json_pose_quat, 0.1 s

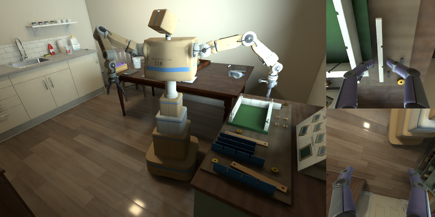R 296 -367 148, 0 0 -100, 0 100 0, 126, tips 0 -74 146, 0 74 147. L 31 764 90, 0 0 -100, -97 25 0, 27, tips 0 22 146, 0 -22 146. Base. Camera 1384 407 713, -82 -29 -49, -30 95 -6
{"right": {"position": [0.296, -0.367, 0.148], "rotation": [0.001, 0.000, -1.000, 0.000], "gripper": 0.126, "thumb": [0.000, -0.074, 0.146], "index": [0.000, 0.074, 0.147]}, "left": {"position": [0.031, 0.764, 0.090], "rotation": [0.001, -0.612, 0.791, 0.001], "gripper": 0.027, "thumb": [0.000, 0.022, 0.146], "index": [0.000, -0.022, 0.146]}, "base": [0.000, 0.000, 0.000]}

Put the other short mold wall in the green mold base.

{"left": {"position": [0.032, 0.764, 0.073], "gripper": 0.020, "thumb": [0.000, 0.020, 0.145], "index": [0.000, -0.018, 0.146]}}
